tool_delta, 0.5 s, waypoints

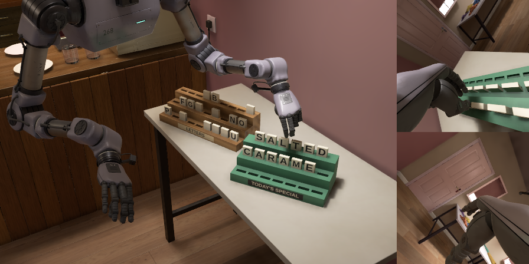R -233 751 842, -7 79 -61, 51 -49 -70, 96, tips 15 -12 123, 26 105 124, 5 106 125, -16 106 122, -40 102 103. L 274 789 1284, 21 98 -2, -11 5 99, 16, tips 15 -32 124, 22 -62 125, 5 -62 125, -11 -40 66, -27 -37 59. Base. Camera 965, -2 52 86, 100 4 0

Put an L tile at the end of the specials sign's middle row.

R500500500500501500500 L574629479476504397501t500500500i500500500m500500500r500500500l500500500 B500500500
